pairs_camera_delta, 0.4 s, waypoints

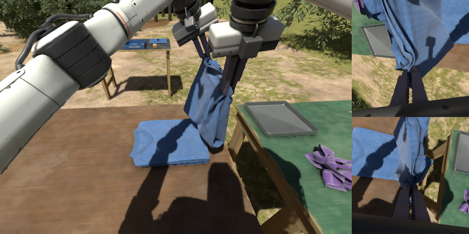R 145 -81 414, 8 56 82, 99 -14 1, 7. L 117 -212 553, 44 44 78, -88 39 28, 7. Base. Head 14 40. Camera 1379, 0 -77 -64

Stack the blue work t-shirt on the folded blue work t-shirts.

R: position x=+1 y=+0 z=+4 rotation rx=-0.2 ry=-0.1 rz=+0.0 grip=-1 | L: position x=+0 y=+0 z=+5 rotation rx=-0.2 ry=-0.2 rz=+0.0 grip=-1 | base forward=+23 left=+0 turn_left=+0.0 | head pan=-0.1 tilt=+0.1
